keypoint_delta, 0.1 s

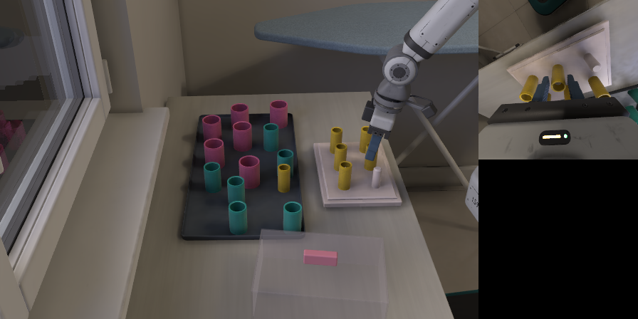R 281 748 1099, -17 98 6, -35 0 -94, 36. Camera 821, -2 57 82, 100 4 0

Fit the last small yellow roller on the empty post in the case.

R500486500502500505498500495
